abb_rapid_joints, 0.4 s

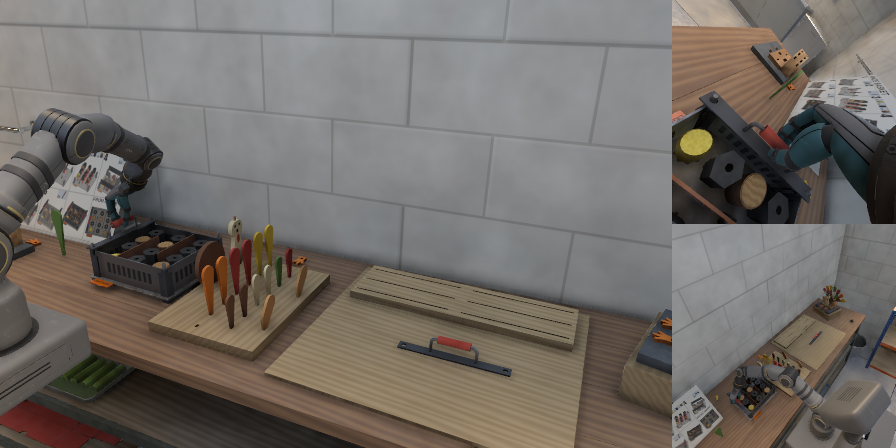R joints 0 51 18 68 25 58 -93, 554 196 124, 2 -2 -100, -1 100 -2, 9, tips 13 27 104, 18 49 105, 4 50 105. Torso joints 582. Base. Camera -408 -864 657, 84 39 -38, 42 -91 1
MoveAbsJ [0.4,50.8,18.2,68.0,25.4,57.5,-93.4], vmax, fine, tool0;
g_MoveTo 9.1;
Set_thumb [13.3,27.5,103.9];
Set_index [18.0,48.8,105.3];
Set_middle [3.9,49.5,104.5];
Set_torso [581.7];
Set_base [0.0,0.0,0.0];

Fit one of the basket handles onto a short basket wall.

MoveAbsJ [0.3,51.2,18.3,68.1,25.4,56.9,-93.7], vmax, fine, tool0;
g_MoveTo 12.8;
Set_thumb [13.3,25.2,104.1];
Set_index [17.8,50.3,105.3];
Set_middle [3.9,51.0,104.6];
